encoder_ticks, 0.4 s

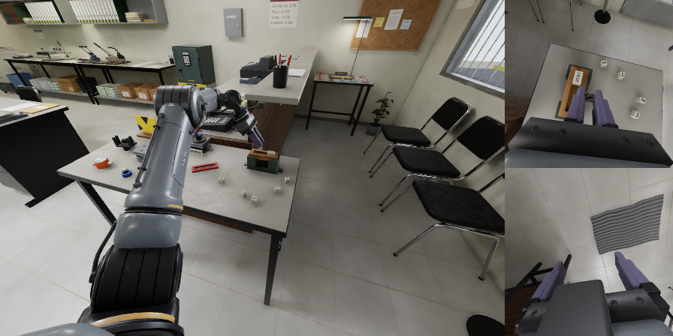R joints 91 0 -109 81 -71 4 -153, 462 46 707, 0 2 -100, -59 -81 -1, 94. L joints 160 55 116 53 74 57 -35, 365 751 1003, 50 -27 -82, -47 -88 1, 19. Torso joints 245. Base. Head 77 37. Camera 180 85 1393, 18 78 -61, 97 -22 0
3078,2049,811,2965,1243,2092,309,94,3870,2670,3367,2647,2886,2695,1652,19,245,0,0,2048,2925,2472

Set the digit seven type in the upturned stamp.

3077,2048,810,2963,1243,2092,308,94,3820,2778,3581,2504,2799,2850,1627,0,246,0,0,2048,2925,2472
